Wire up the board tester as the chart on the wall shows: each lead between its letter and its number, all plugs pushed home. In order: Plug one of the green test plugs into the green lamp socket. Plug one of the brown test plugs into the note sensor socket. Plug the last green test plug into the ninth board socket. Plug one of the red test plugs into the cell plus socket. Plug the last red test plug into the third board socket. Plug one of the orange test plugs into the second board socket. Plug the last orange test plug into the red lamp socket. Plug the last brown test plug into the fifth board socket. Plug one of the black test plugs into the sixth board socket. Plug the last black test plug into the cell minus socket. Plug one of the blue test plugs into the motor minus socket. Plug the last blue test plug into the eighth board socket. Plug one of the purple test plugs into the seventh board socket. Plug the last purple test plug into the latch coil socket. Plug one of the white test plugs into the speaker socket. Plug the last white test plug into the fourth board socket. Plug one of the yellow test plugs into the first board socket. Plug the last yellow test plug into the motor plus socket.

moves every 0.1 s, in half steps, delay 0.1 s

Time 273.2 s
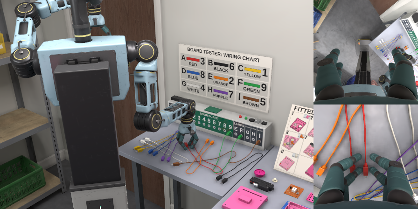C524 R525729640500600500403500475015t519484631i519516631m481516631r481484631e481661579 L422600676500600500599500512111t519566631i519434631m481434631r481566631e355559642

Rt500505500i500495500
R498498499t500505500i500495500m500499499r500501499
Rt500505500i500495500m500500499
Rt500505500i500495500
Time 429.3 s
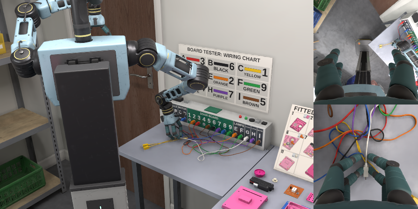C524 R512727662526596488457500410013t518483631i519512631m481511631r481490631e537631619 L422600676500600500599500512111t519566631i519434631m481434631r481566631e355560642

hold
hold
hold
R499492497
R499482497
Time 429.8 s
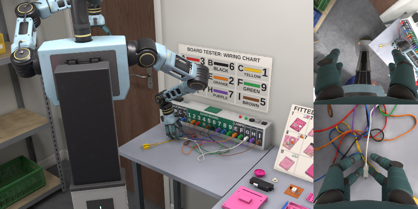C524 R512727662526596488457500410020t518482631i519518631m481511631r481490631e537631619 L422600676500600500599500512111t519566631i519434631m481434631r481566631e355560642

R499456497500502500500
R501432498500504500500
R507414498499512502500
R515412499501524503500
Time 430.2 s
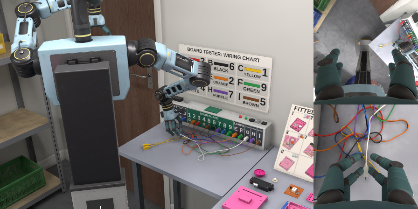C524 R512719662526596488456501410020t518482631i519518631m481511631r481490631e539628618 L422600676500600500599500512111t519566631i519434631m481434631r481566631e355560642

R528430500502546505500
R540454500505566508500
R549478501507582509500
R552490503511590511500
